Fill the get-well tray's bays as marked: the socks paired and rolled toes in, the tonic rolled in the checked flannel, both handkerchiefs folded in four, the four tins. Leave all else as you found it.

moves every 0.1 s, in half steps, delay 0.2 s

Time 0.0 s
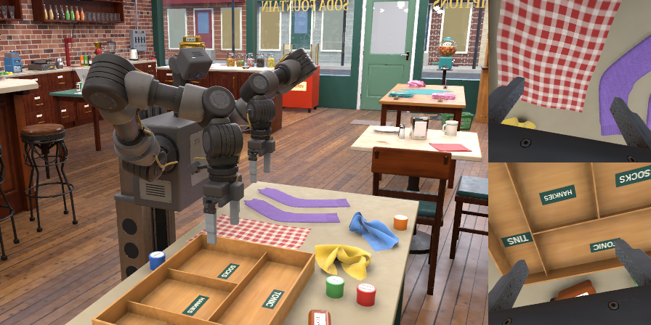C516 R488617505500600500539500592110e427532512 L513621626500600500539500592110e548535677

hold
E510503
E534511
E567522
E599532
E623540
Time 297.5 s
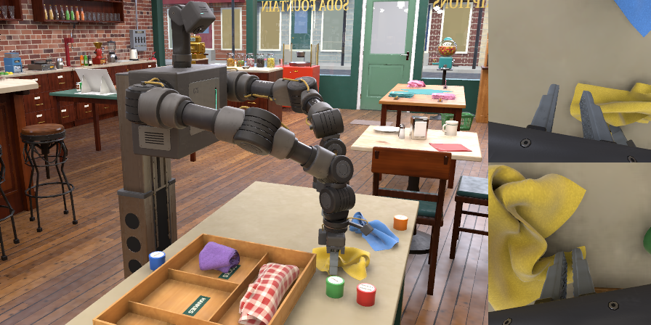C516 R562668551500600501486501401003e508567548 L566644597500600500557500418028e550557652

hold
R499502498499500498500
hold
R499504498
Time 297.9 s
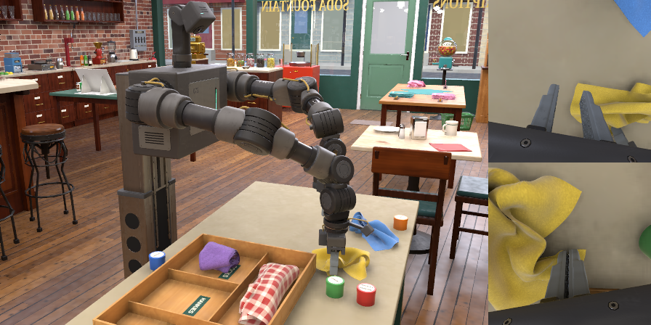C516 R562668550500600500486500401002e508567548 L566644597500600500557500418028e550557652

hold
hold
hold
R499500498500506500500
R498496497500516500500
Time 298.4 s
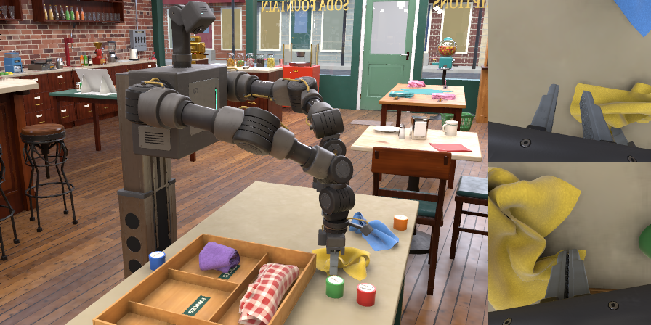C516 R562668550500600500486500401002e508566548 L566644597500600500557500418028e550557652

R498490497500526500500
R498484497500530500500
R496482498500534500500
R496484498501534502500
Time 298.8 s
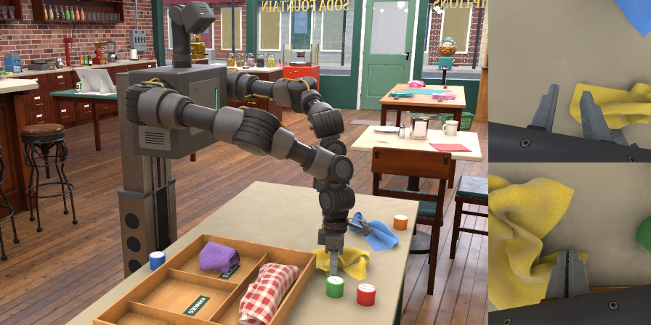C516 R561667550500600500476500403002e508566547 L566644596500600500557500418028e550557652

R496486498501534502500
R498488497500534500500
R495490496498534501500
R495492496498534501500
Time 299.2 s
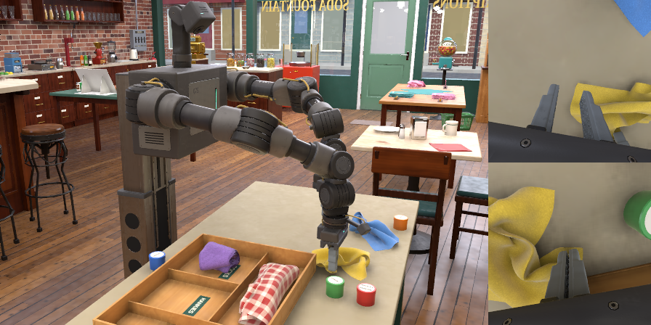C516 R561664549500600501454500411002e507566545 L566644597500600500557500418028e550557652

R496492498500534500500
R496494498500534500500
R495494496500534500500
R495494496500534500500
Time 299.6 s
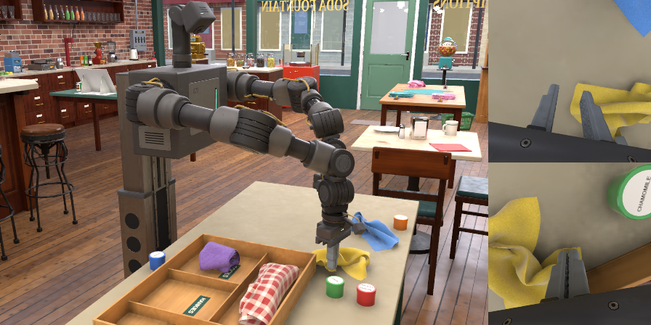C516 R560662548500600500431500427002e505566543 L566644597500600500557500418028e550557652

R495494496500534500500
R496496498500532500500
R496496498500532500500
R496498498500534500500
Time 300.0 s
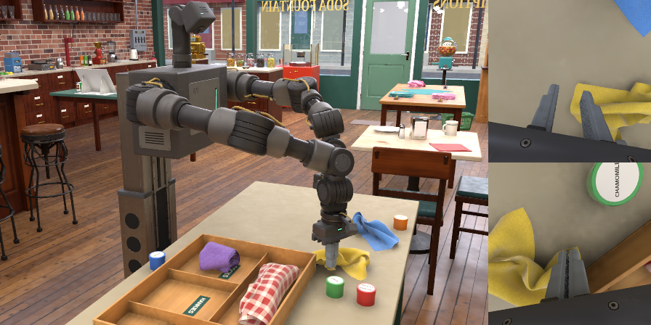C516 R559661547500600500417500444002e504566541 L566644596500600500557500418028e550557652

R495498496500534500500
R495498496500532500500
R496498498500526500500
R499500498500518500500
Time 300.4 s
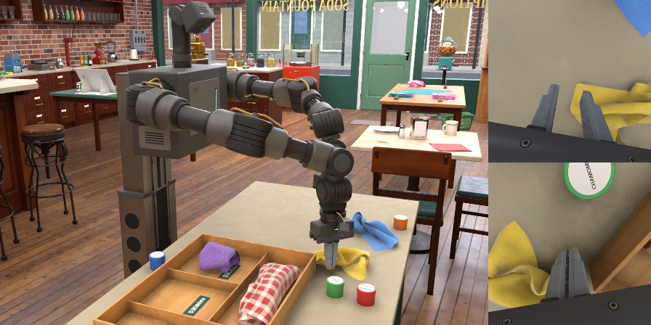C516 R558660546500600500405500468002e503568539 L566644597500600500557500418028e550557652

R500500500500510500500
hold
hold
hold
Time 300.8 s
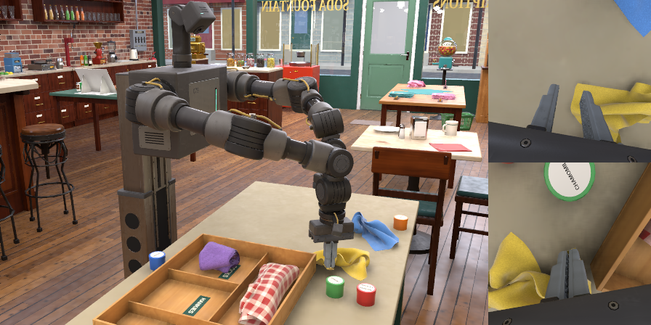C516 R558660546500600500402500479002e502568539 L566644597500600500557500418028e550557652

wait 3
R501498502
hold
hold
R500500500
hold
hold
R502500503 L501500502 B500500499
R506500506 L501500506500498500500 B500500496
R507500508500498500500 L503500510 B500500491
R508500509 L505500511500498500500 B500500486
